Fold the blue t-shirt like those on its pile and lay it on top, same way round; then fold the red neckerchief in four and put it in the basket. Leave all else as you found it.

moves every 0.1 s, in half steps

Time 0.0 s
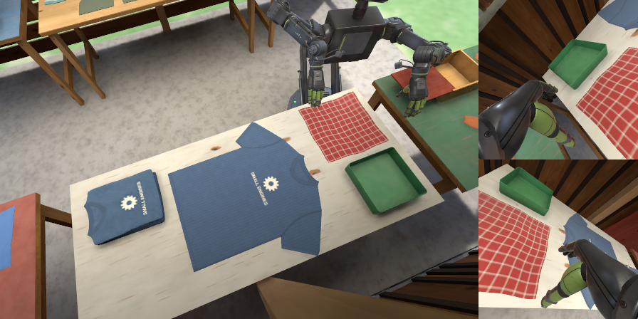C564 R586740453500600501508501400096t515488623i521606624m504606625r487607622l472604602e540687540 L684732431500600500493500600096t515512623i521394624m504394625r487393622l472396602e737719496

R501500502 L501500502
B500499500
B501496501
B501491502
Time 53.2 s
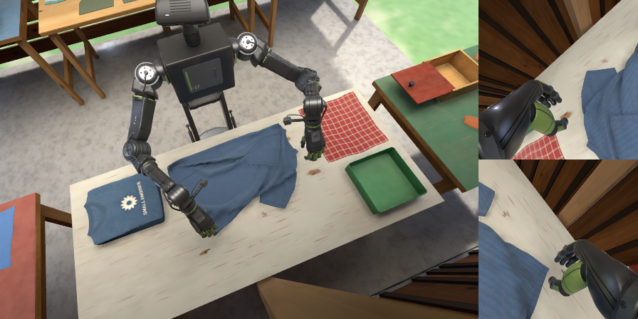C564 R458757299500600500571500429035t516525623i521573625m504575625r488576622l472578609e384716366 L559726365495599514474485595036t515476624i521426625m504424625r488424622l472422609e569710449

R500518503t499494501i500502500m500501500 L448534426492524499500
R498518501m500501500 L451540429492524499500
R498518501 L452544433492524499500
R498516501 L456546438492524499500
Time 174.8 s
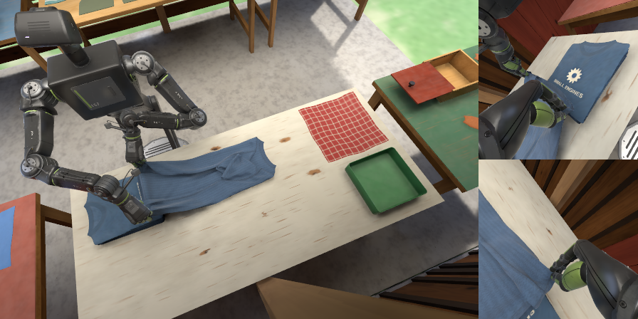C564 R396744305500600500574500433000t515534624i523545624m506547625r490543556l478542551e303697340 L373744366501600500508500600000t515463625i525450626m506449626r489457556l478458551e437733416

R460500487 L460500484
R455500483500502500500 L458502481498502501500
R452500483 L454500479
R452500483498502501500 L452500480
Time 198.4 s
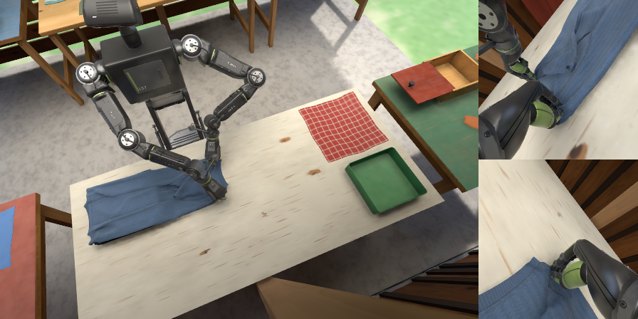C564 R467778338500600500577500437000t515536625i524549625m506550625r490543556l478542551e377714377 L452778384500600499508501600000t514455622i517441625m501447623r490457556l478459551e510715460

R492474494i494481490 L491474502503498500500
R489462493 L487462500503498497500
R486456493502500499500 L483458501500500494500
R484458490504500499500 L480460501499500493500
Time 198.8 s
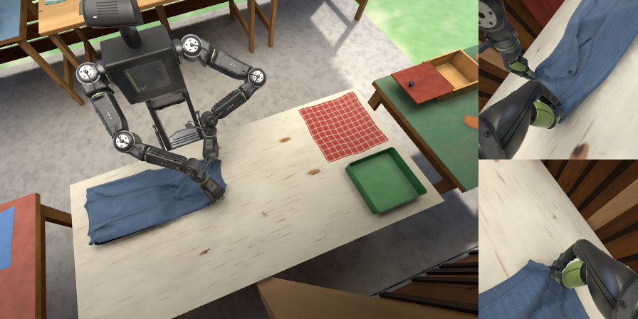C564 R465771336500600500577500436000t515537625i524549625m506550625r490543556l478542551e373711373 L450771384502600501508499600000t514455622i516441625m501447623r490457556l478459551e510714458

R483460489506502495500e478478477 L477462501501500492500
R481462490508502494500e471478478 L473464499499500490500
R477462488509500492500e469484479 L469464497498500488500
R476464487509500492500e468482480 L469466497501500489500
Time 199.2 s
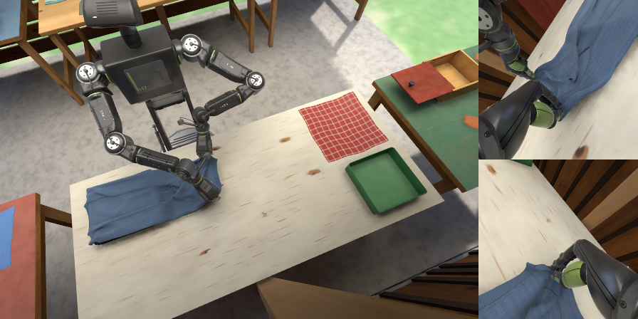C564 R461763333504600506577500436000t515537625i524549625m506550625r490543556l478542551e367707369 L445763384509600500507499600000t514455622i516441625m501447623r490457556l478459551e508713450

R474466485509502492500e468482480 L468468496501500489500
R474468485508502494500 L465470496499500490500
R477474488506500495500 L469476497498500491500
R482482491505500496500 L477484498499500493500
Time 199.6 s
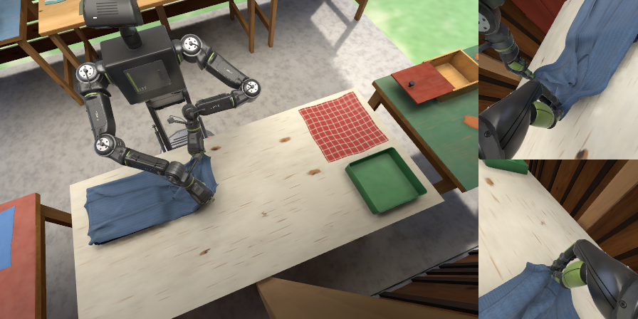C564 R456756330509599512576500435000t515537625i524549625m506550625r490543556l478542551e361704365 L439756383516599500507499600000t514455622i516441625m501447623r490457556l478459551e503714440

R490492498503500497500 L486494499
hold
R500500503
hold
L500500503
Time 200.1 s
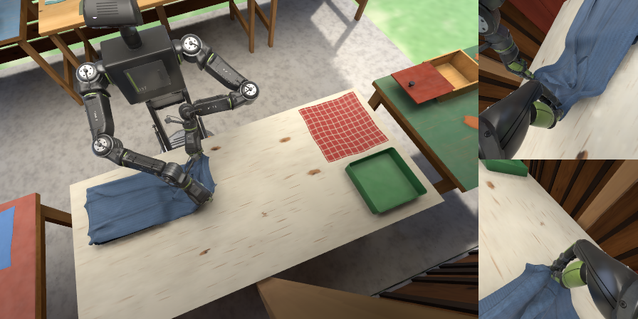C564 R455755330510599513576501435000t515537625i524549625m506550625r490543556l478542551e359704365 L438755382518598500507499600000t514455622i516441625m501447623r490457556l478459551e501714438

hold
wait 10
R494496500502502499500 L493496501
R489488496 L487490500500500497500e493492482
R482482494503500497500 L480482498499500496500e487490472
